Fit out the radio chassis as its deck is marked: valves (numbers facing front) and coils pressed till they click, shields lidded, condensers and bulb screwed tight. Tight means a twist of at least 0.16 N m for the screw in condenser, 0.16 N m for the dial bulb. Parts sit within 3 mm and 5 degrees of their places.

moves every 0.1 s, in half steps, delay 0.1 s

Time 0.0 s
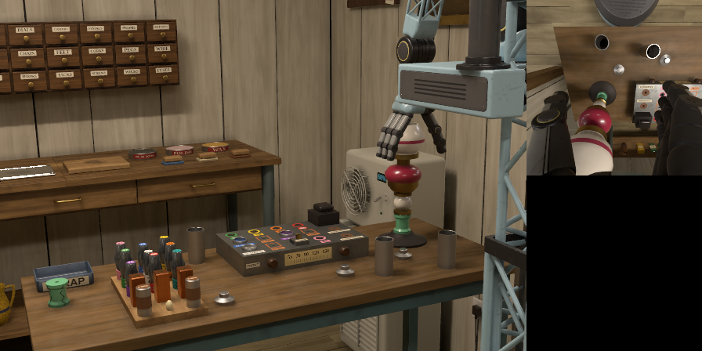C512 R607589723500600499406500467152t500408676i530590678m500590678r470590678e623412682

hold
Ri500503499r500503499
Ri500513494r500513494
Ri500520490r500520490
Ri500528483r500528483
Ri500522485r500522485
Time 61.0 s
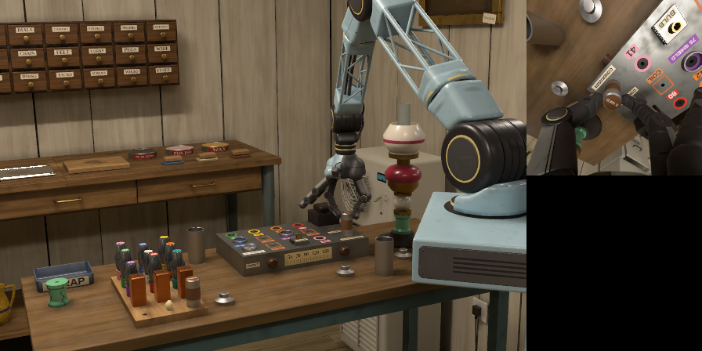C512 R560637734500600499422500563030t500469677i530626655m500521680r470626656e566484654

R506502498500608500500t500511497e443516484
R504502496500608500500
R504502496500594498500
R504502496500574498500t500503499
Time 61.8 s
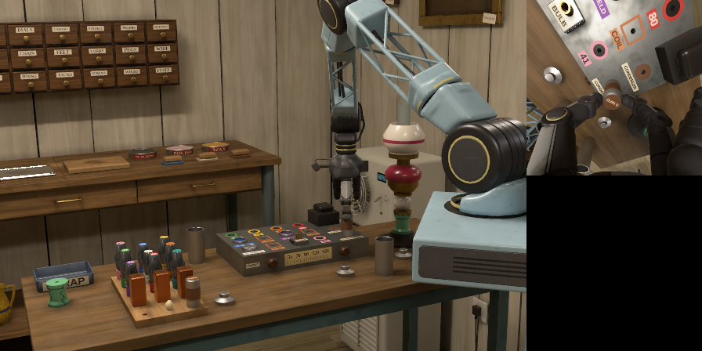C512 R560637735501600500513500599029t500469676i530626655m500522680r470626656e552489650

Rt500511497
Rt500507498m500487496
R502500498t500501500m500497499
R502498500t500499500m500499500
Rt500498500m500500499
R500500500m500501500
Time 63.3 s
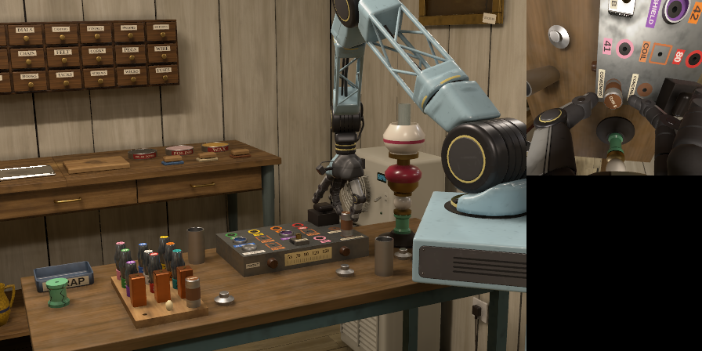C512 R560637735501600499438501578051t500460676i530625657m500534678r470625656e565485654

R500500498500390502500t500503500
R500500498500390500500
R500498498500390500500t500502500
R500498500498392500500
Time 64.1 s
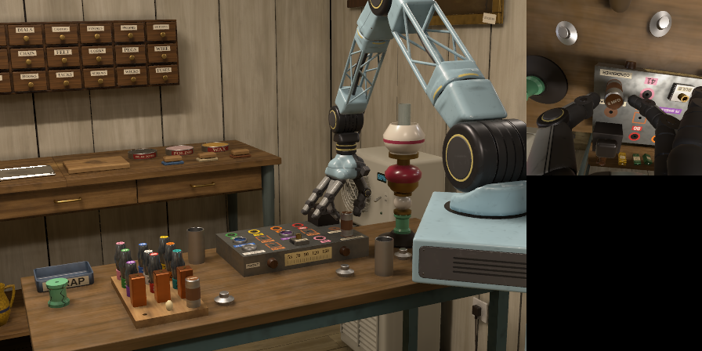C512 R561637734501600500421500439048t500464676i530625657m500534678r470625656e586482660

R500502500498390500500e549504515
R500500498498400500500
R500498498500420500500
R500498500500446500500
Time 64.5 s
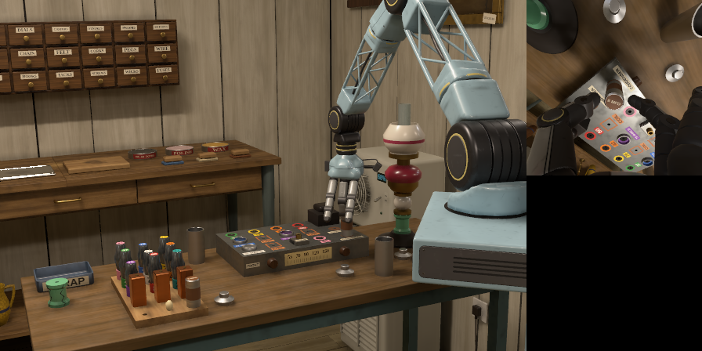C512 R561637734501600499483499401048t500464676i530625657m500534678r470625656e595483662

R500500500500474500500
hold
hold
hold
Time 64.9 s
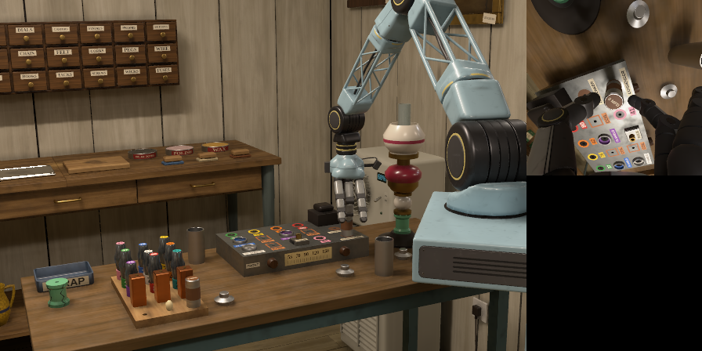C512 R561637734501600500500500400048t500464676i530625657m500534678r470625656e597483663

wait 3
Rt500504500m500497500
Rt500505500m500495500
R500502500t500505500m500495500
Rt500505500m500495500
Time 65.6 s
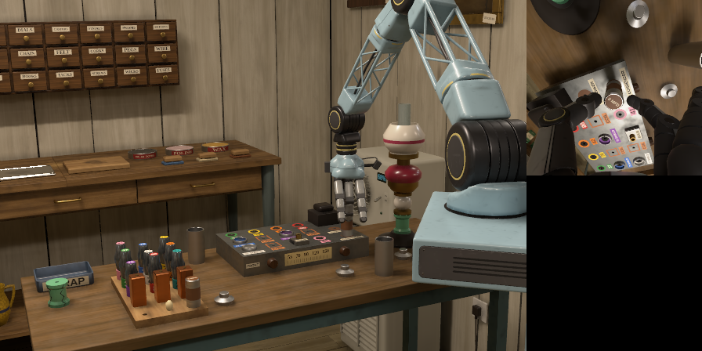C512 R561637734501600500500500400040t500467676i530625657m500531678r470625656e597483663

Rt500505500m500495500
Rt500505500m500495500
Rt500505500m500495500
Rt500501500m500499500
Rt500515494i500498502m500477491r500496503
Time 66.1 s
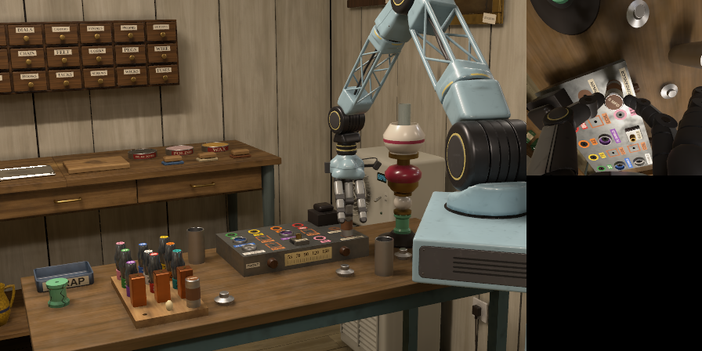C512 R561637734501600500500500400031t500471676i530625657m500526678r470625657e597483663

Rt500531485i500495505m500454475r500493506
Rt500544476i500492507m500440458r500493506
Rt500542477i500492507r500492506
Rt500542477i500492506r500492506
Ri500491506r500492506
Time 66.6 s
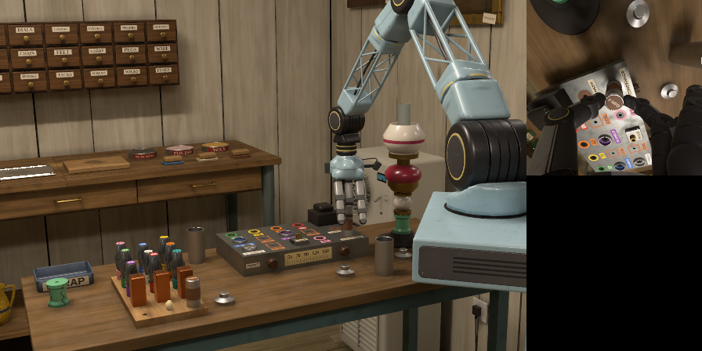C512 R561637734501600499500499400027t500474675i530617664m500524677r470616664e597483663

Ri500493505r500492505
Ri500492505r500492505
Ri500492505r500492505
Ri500494503r500492505
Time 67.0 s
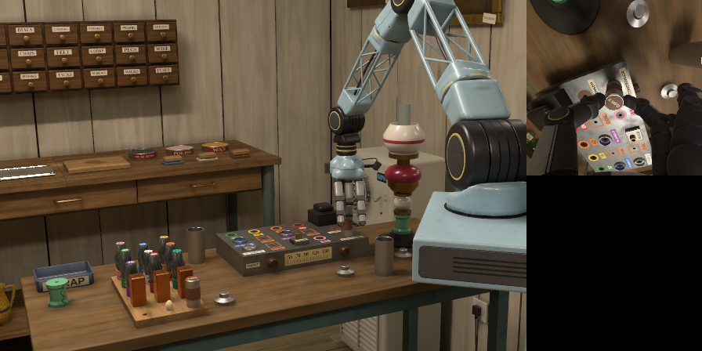C512 R561637734501600499500499400027t500474675i530607670m500524677r470606670e597483663

Ri500495503r500492504
Ri500496502
Ri500495502r500496502
Ri500497501r500496501
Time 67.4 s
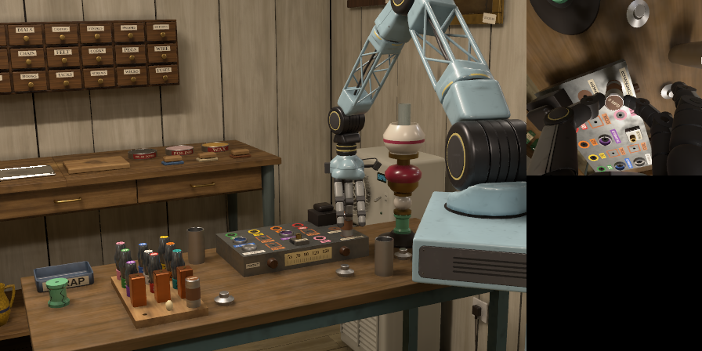C512 R561637734501600499500499400027t500474675i530600674m500524677r470597675e597483663

Ri500497501r500497501
R500496498500502500500i500496501
R500496500500520500500
R500496500500544500500
R500496498502574500500
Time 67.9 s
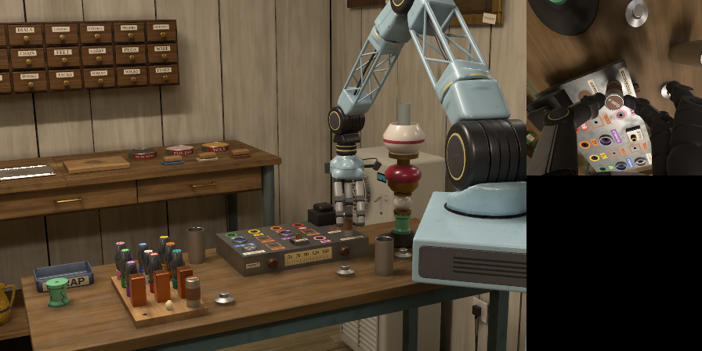C512 R561637734501600499491499400027t500474675i530594676m500524677r470594676e595483663

R500498498502596500500
R498498500502610500500
R498498500500612500500
R498498500500612500500
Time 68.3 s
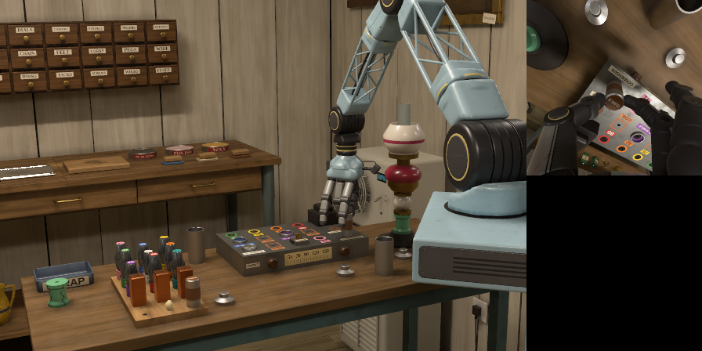C512 R561637734500600499430500428027t500474675i530594676m500524677r470594676e586483660

R498498500500612500500e441500482
R498498500502612500500
R498498502502612498500
R498498502500612498500
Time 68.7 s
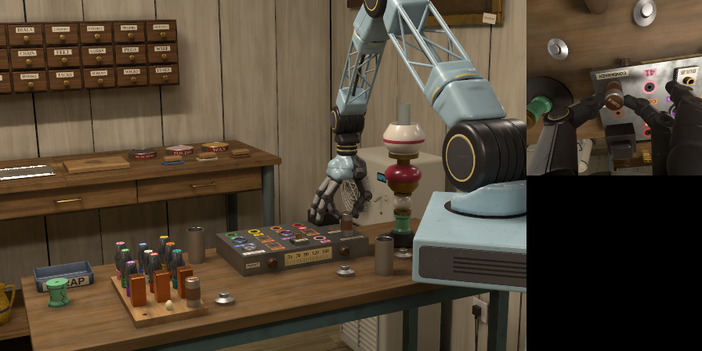C512 R561637734500600499400500499027t500474675i530594676m500524677r470594676e575483657

R498498502500612500500
R500498502500610500500
R500498502500608498500
R500498502500608498500
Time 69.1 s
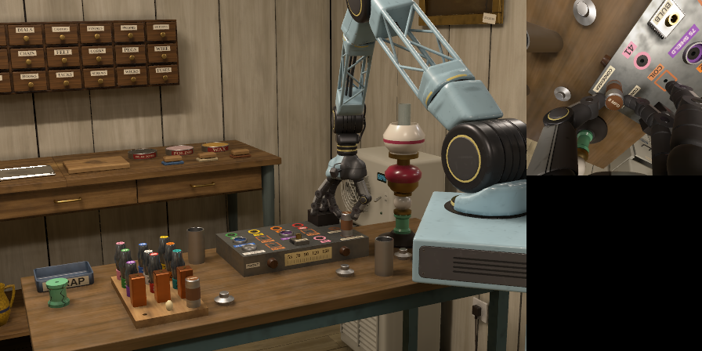C512 R560637734499600499429500570027t500474675i530594676m500524677r470594676e565485654

R500500502500606498500
R500500500500592498500e449516483
R500498500500574498500
R496500498500548500500
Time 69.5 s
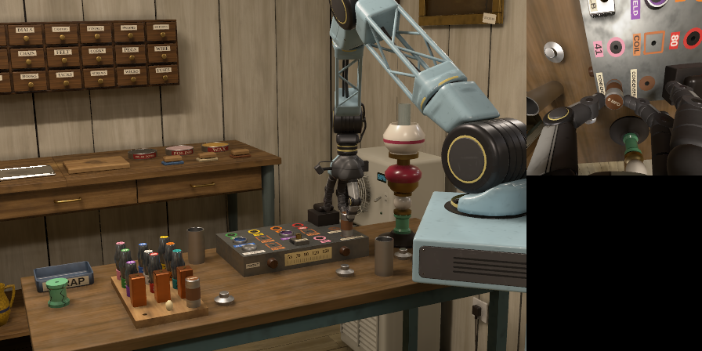C512 R561637734500600499489501599026t500474675i530594676m500523677r470594676e556488651

R492500501500522500500
hold
R488498501
hold
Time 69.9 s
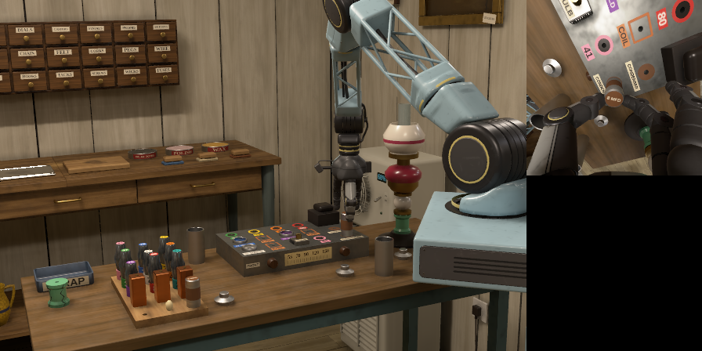C512 R562637734500600499504501600025t500474675i530594676m500523677r470594676e555488651

Rt500529487m500458478
R496500500t500507498m500489497
R500500500t500499500m500499500
R502500500m500501500
Rt500500499
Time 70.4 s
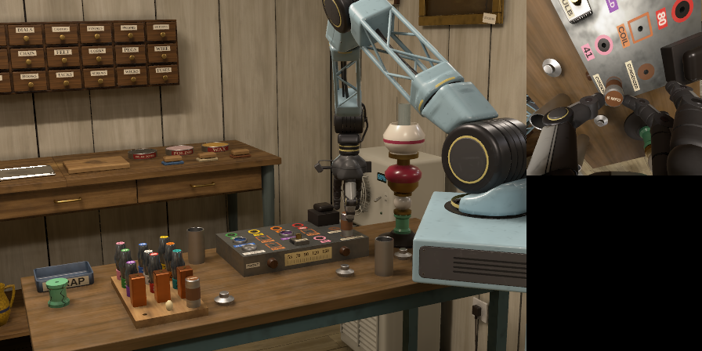C512 R562637734500600499504501600029t500472675i530594676m500524677r470594676e555488651

Rt500500499
Rt500497500i500504498m500504500r500504498
Rt500492500i500514493m500509500r500514493
Rt500491500i500517491m500511500r500517491
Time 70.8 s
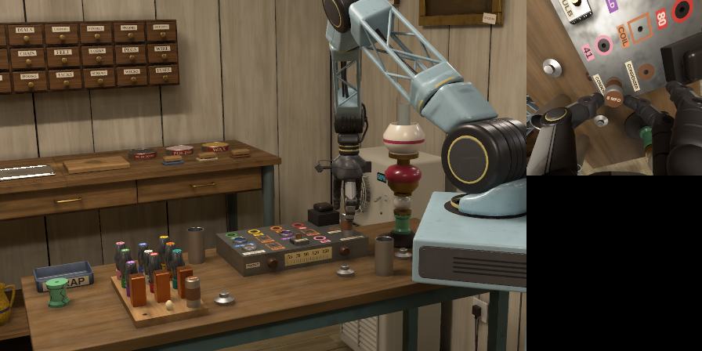C512 R562637734500600499504501600036t500469675i530598674m500528677r470599674e555488651

Rt500494501i500520488m500506501r500516490
Rt500498501i500514491r500515489
Rt500498501i500511492m500502501r500513491
R498488498t500495500i500508494m500505500
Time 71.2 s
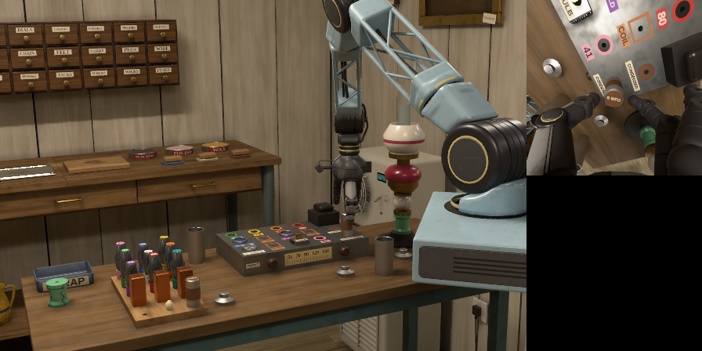C512 R562637734500600499504501600049t500463676i530619662m500535678r470619661e555488651

R496474496500498500500i500506495m500506500r500505496
R483458483500490500500r500502498
R466450464500478500500m500502500
R444460444500466500500t500499500i500502498
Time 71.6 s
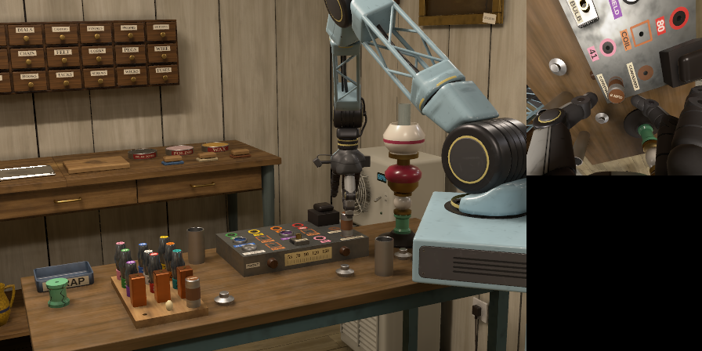C512 R559630731500600499497501600059t500458676i530622659m500540678r470624657e556483646

R427482429500456500500t500499500
R419504421500450498500
R414508419500448498500e475478454
R414508419500448500500e477482455
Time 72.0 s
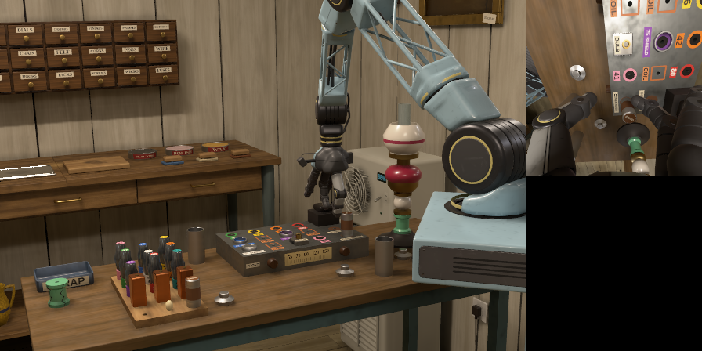C512 R543629716500600500464500593059t500458676i530622659m500540678r470624657e552476636

R416508419500450500500
R416510419498450500500
R414508419498448500500
R414508417500448500500
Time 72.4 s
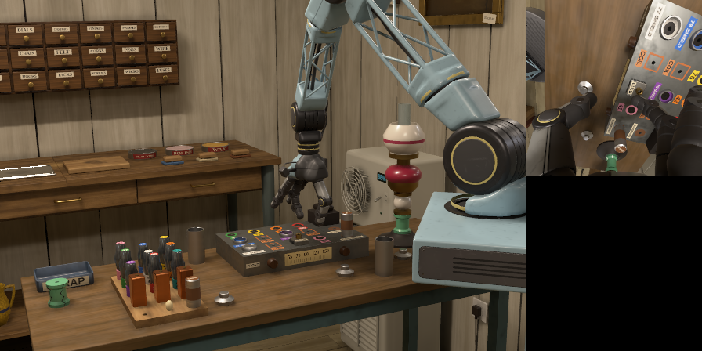C512 R526630699500600500433500574059t500458676i530622659m500540678r470624657e549473628

R416508417500450500500
R416508419500450500500
R416508419500450500500
R416508419500450500500
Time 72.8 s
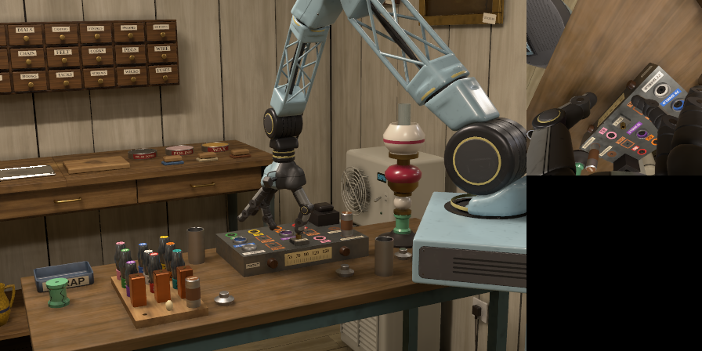C512 R510632683501600501411500546059t500458676i530622659m500540678r470624657e544471620

R414508417498448500500
R414508419498448500500
R417510421500450502500
R416508419500450502500
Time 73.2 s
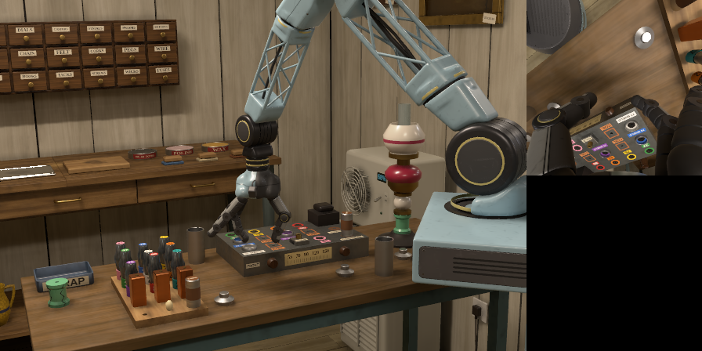C512 R493634666501600500401501511059t500458676i530622659m500540678r470624657e540472614

R416508417500450502500e470508468
R416508419500448500500
R414508419500448500500
R416508419500450500500
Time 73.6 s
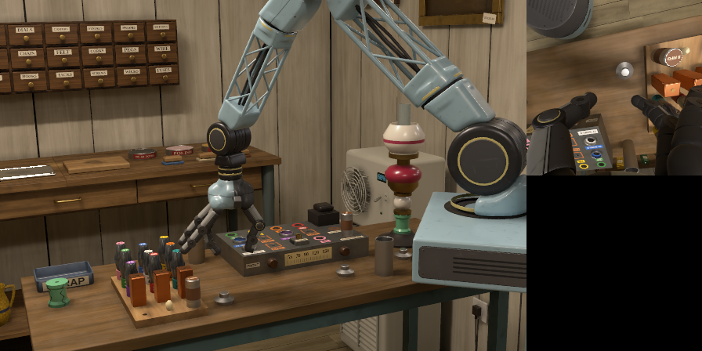C512 R476636649500600501403501475059t500458676i530622659m500540678r470624657e533474608

R419508421500452500500
R427508429500456500500
R436506440498462502500
R455506457498472502500
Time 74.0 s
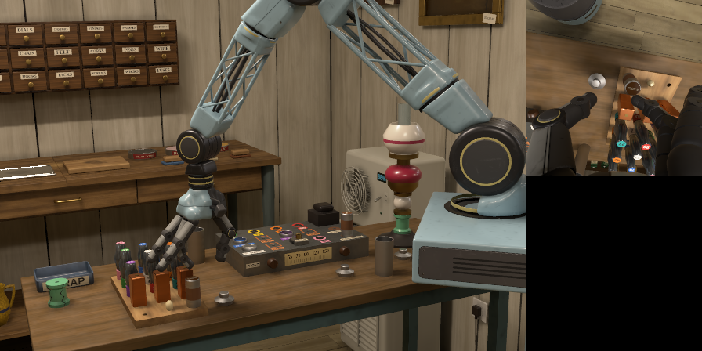C512 R461637635500600501416501446059t500458676i530622659m500540678r470624657e527478604

R470502472500482502500
R487502485500492500500
R496500494
R500500502
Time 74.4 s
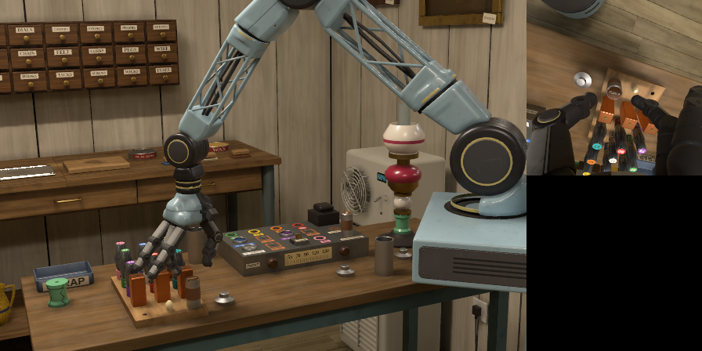C512 R457638631500600500421500439059t500458676i530622659m500540678r470624657e525479603

hold
hold
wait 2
R500514500t500502500i500502498m500497500
R498530500498498498500t500505500m500495500
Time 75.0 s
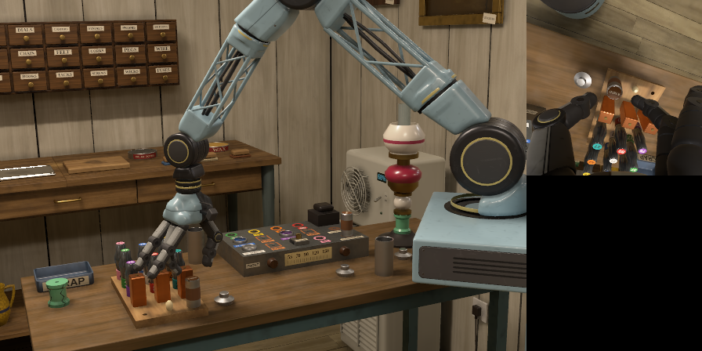C512 R457638631500600500421500439059t500458676i530622659m500540678r470624657e525479603

R498538500m500495500
R498534500t500505500i500503497m500494500
R502526498t500505500m500494500
R500520498t500505500m500494500
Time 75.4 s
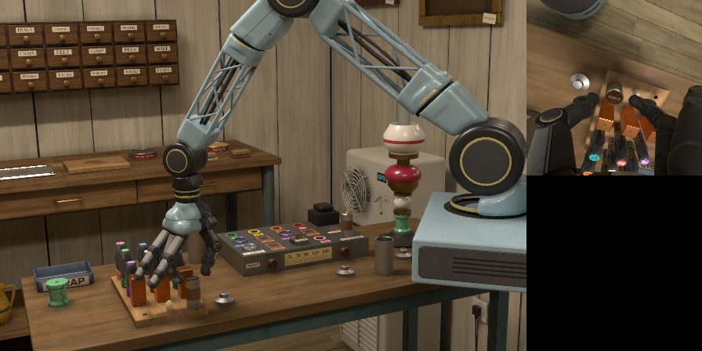C512 R457645631501600499421500439049t500462676i530621660m500534678r470624657e522484605

R500510500t500505500m500494500
Rt500505500m500494500
Rt500505500m500494500
Rt500505500m500494500
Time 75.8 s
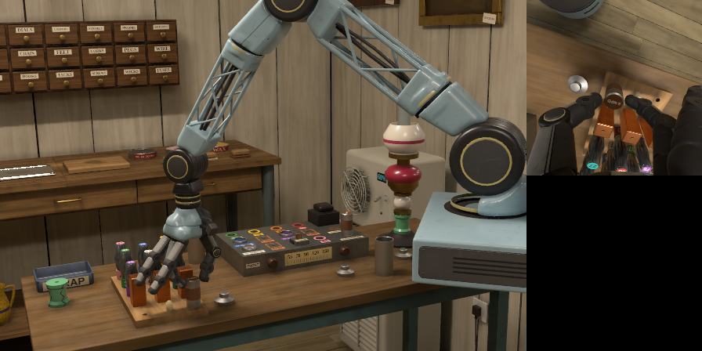C512 R457647631501600499421500439036t500468676i530621660m500527678r470624657e521485606

Rt500505500m500494500
Rt500507498i500503497m500488496r500499501
Rt500523491i500500499m500464482r500494505
Rt500538481i500497503m500445464r500493506
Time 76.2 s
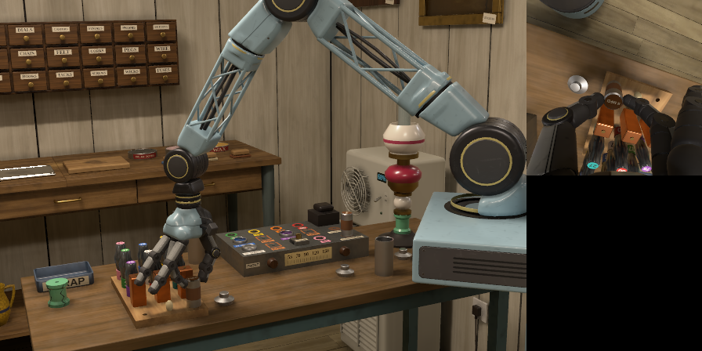C512 R457647631501600499421500439029t500471676i530620661m500523678r470623658e521485606

Rt500542477i500494505m500441457r500492506
Rt500542477i500494505m500440457r500492506
Ri500493505r500492506
R500498500t500541478i500494504r500492505
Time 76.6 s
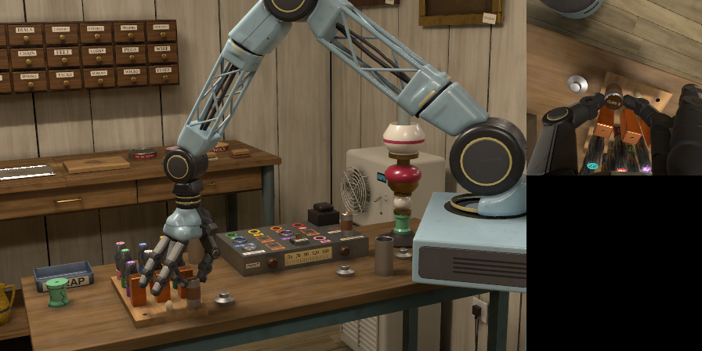C512 R457647631501600499421500439027t500473674i530612667m500523677r470613666e521485606

R500490500i500496503r500492505
R500480500i500495503r500492505
R500470500r500492505
R500468500i500498501r500492505
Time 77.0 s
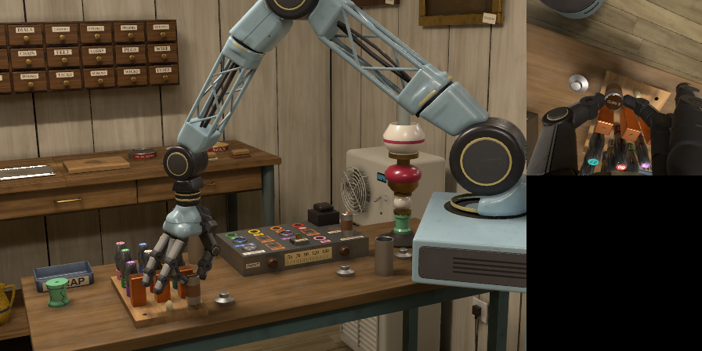C512 R457644631501600499421500439027t500473674i530606671m500523677r470604672e523483605

R500478502i500497501r500493504
Ri500496502
R500498500
Ri500495503r500499500
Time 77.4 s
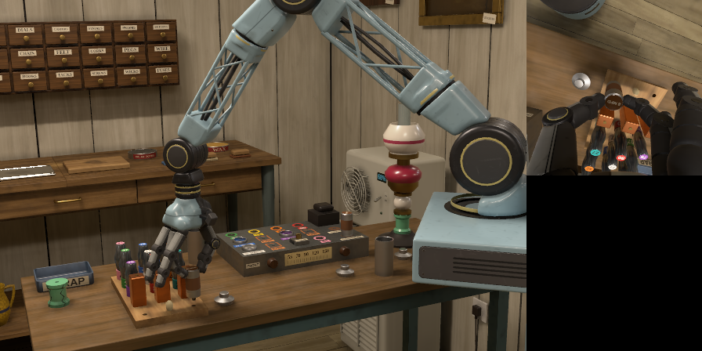C512 R456641631501600499421500439027t500473674i530602673m500523677r470597676e524481605

hold
hold
Ri500509494r500508496
Ri500521486r500522486
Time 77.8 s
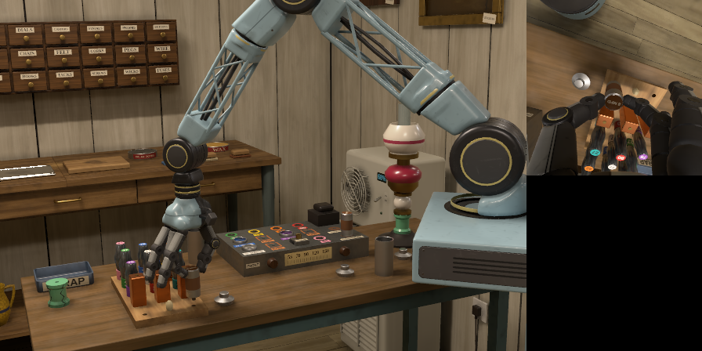C512 R456641631501600499421500439027t500473674i530600674m500523677r470598675e524481605

Ri500523484r500524484
Ri500519485r500522484
hold
hold
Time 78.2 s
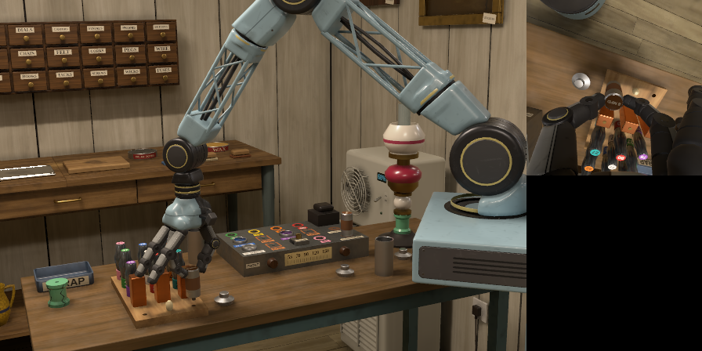C512 R456641631501600499421500439027t500473674i530624657m500523677r470625657e524481605

hold
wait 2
R511498507500498500500
R525494518500494500500
R549488537500488500500
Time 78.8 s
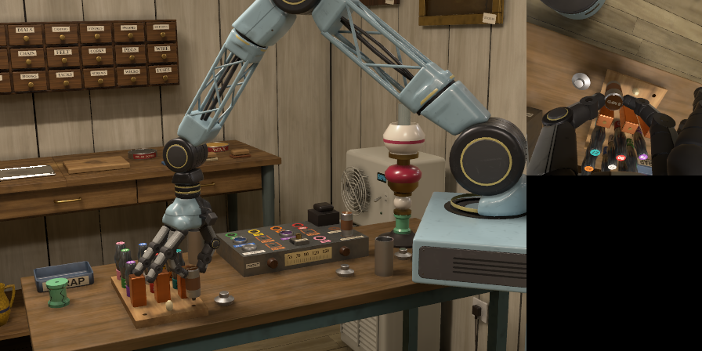C512 R458641632501600499422500438027t500473674i530626655m500523677r470626656e525480606

R568482554500482500500
R585482569500476500500e555470542
R591482578500474500500e561470548
R593482580500472500500e566474554
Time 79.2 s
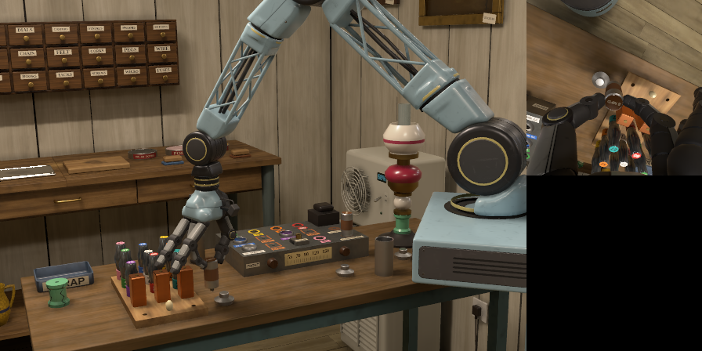C512 R472638643501600500431500428027t500473674i530626655m500523677r470626656e536475614

R592484582500472500500e568478556
R592484584500474500500e568482554
R590484586500474500500e568486552
R588484588500472500500e568488552
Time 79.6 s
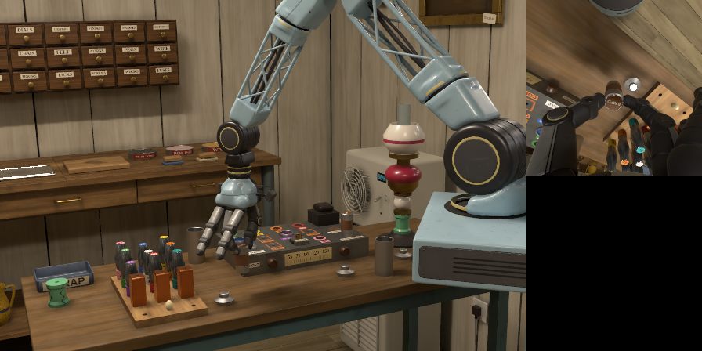C512 R490634660500600500446500416027t500473674i530626655m500523677r470626656e550470625

R586486591500472500500e566494552
R582484593500474500500
R580484593500474500500
R580484595500472500500
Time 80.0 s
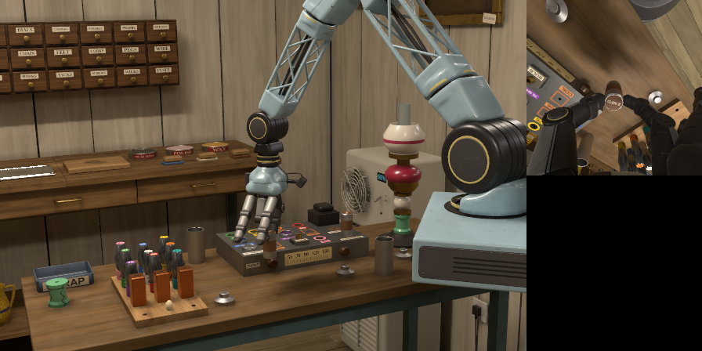C512 R507631678499600499464499407027t500473674i530626655m500523677r470626656e564469636

R579484597500472500500
R575484599500474500500
R573484599500474498500
R571486600500472498500
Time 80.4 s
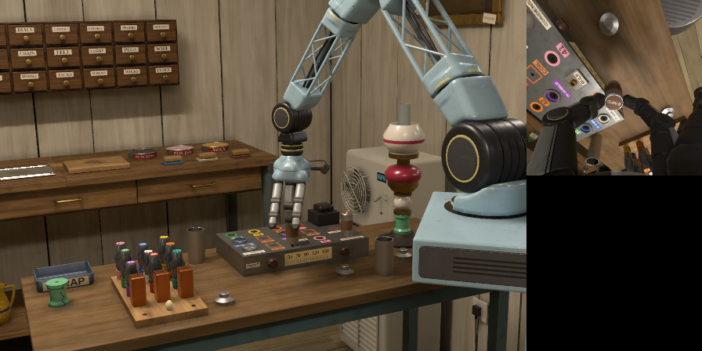C512 R523628698499600498483498401027t500473674i530626655m500523677r470626656e577471646

R571488602500472500500
R567490604500474500500
R567492606500474500500
R561494608500472500500
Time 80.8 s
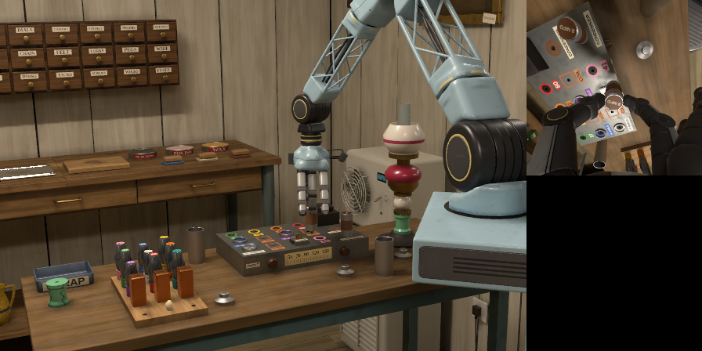C512 R537626719500600497503497400027t500473674i530626655m500523677r470626656e589477655

R561494608500474500500e541540545
R557496606502474500500
R551500599502476500500e543548547
R541518581502480500500e547556551
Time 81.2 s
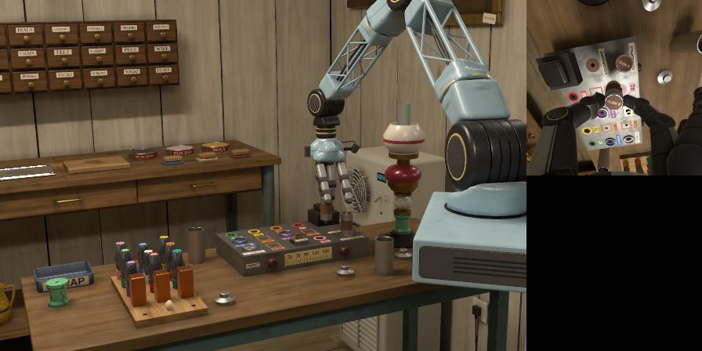C512 R548625741500600497522497403027t500473674i530626655m500523677r470626656e598486665

R530534560502486500500e545558547
R514538533e532546534
R503526514502498502500e519526519
R500512502e509510507
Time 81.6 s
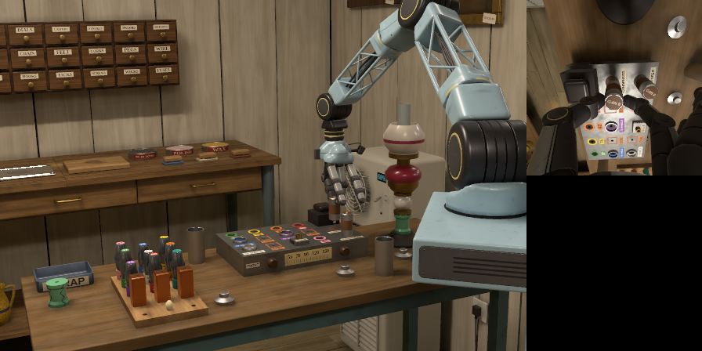C512 R554631752500600497530497405027t500473674i530626655m500523677r470626656e605496673

R500506500
hold
hold
hold
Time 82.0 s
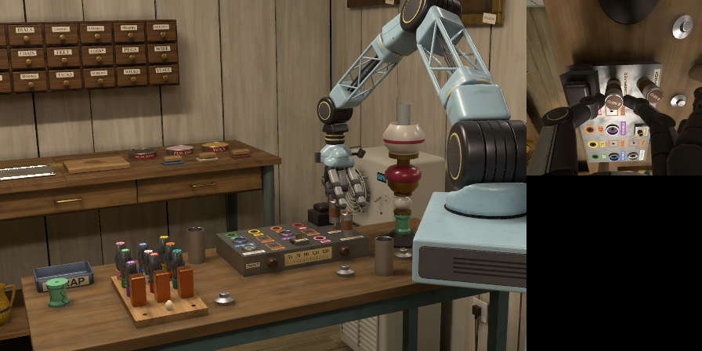C512 R554632752500600498530498405027t500473674i530626655m500523677r470626656e605496673

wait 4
R498504498498500498500
R496508496
R496510498
R500508498
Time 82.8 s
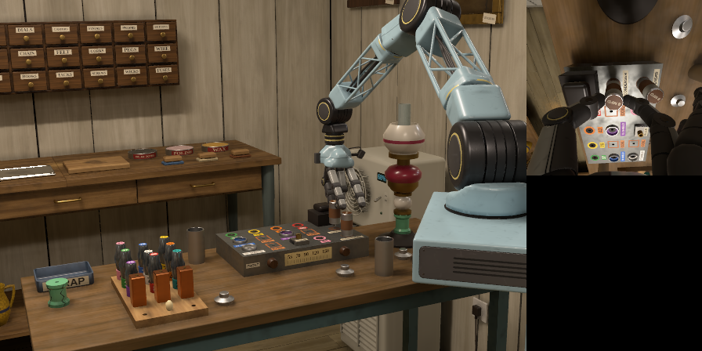C512 R553634752500600497530497405027t500473674i530626655m500523677r470626656e604497674

R500506500
R500508498
R498510500
R500508500
